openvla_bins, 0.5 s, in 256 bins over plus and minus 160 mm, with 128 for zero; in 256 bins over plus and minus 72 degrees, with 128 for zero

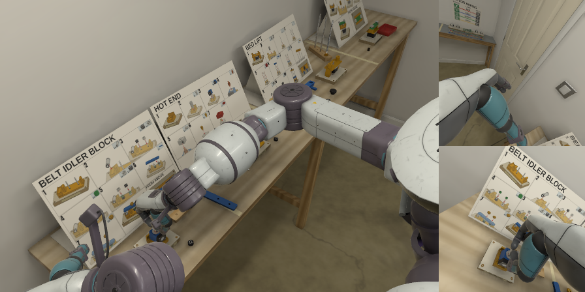R -187 237 1154, 0 76 65, -76 -42 49, 0, tips 22 45 132, 28 70 133, 8 54 86. L -287 221 650, -42 3 91, 74 -56 36, 119, tips 21 14 152, 30 -130 154, 6 -130 154. Base. Camera 1017, 0 -76 -65

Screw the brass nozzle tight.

128 128 128 128 128 128 19 129 127 128 127 132 128 128 128 130 128 128 128 128 128 128 255 128 128 128 128 128 128 128 128 128 128 128 128
